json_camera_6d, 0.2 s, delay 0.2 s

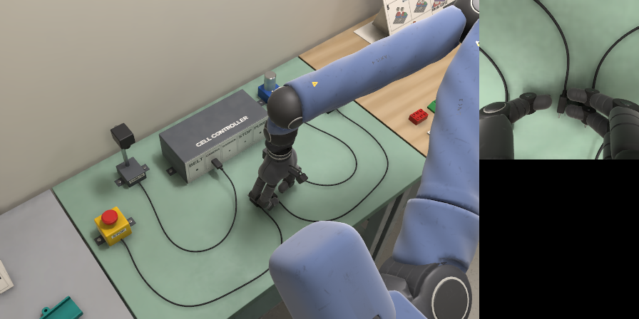R 99 95 1372, 2 62 78, -72 55 -42, 22, tips 0 -23 159, 15 22 160, -15 22 160. Base. Camera 1147, -1 -62 -79
{"arm": {"position": [0.099, 0.095, 1.372], "rotation": [0.692, 0.557, -0.459, -0.722, 0.550, -0.420], "gripper": 0.022, "thumb": [0.000, -0.023, 0.159], "index": [0.015, 0.022, 0.160], "middle": [-0.015, 0.022, 0.160]}, "base": [0.000, 0.000, 0.000]}

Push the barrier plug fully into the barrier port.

{"arm": {"position": [0.108, 0.091, 1.377], "rotation": [0.692, 0.558, -0.458, -0.722, 0.550, -0.421], "gripper": 0.023, "thumb": [0.000, -0.023, 0.159], "index": [0.015, 0.022, 0.160], "middle": [-0.015, 0.021, 0.160]}, "base": [0.000, 0.000, 0.000]}
